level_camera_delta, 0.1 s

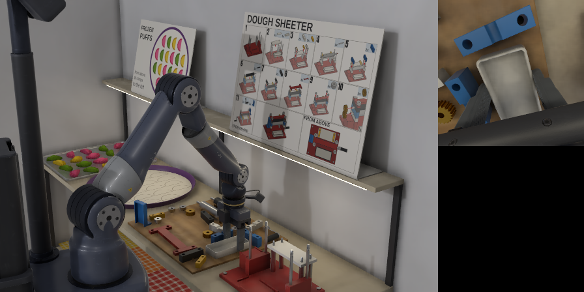R 44 839 1654, 0 100 0, 57 0 -82, 57. Base. Camera 1669, 0 31 95, 100 0 0

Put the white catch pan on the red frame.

R500495500500500500491 B500500500
